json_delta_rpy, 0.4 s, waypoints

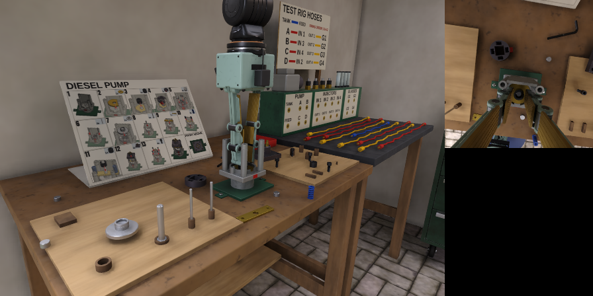R 607 -67 84, 0 0 -100, 3 -100 0, 29. Camera 141 435 283, 71 -65 -26, -68 -74 1

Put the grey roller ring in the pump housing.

{"arm": {"position": {"x": 7.2, "y": 4.9, "z": 85.4}, "rotation": {"roll": 0.0, "pitch": 0.2, "yaw": 8.1}, "grip": 0.39}}
